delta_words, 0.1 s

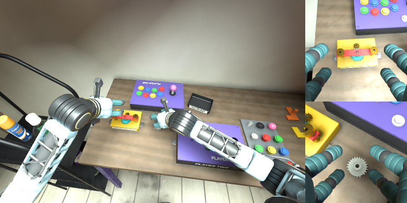R 33 565 376, -30 74 61, 90 0 44, 33, tips 19 -25 131, 19 24 131, -19 24 131, -19 -24 131. L -158 433 341, 13 73 67, 98 0 -19, 69, tips 18 43 131, 19 -43 131, -19 -43 131, -19 43 131. Base. Head -7 50. Camera 681, 0 77 64, 100 0 0

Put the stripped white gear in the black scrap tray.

R left 2 down 22 away 5 tipaway 0 open 1t500500500i500500500m500500501r500500500 L open 1t500500500i500500500m500501500r500500500 B500500500
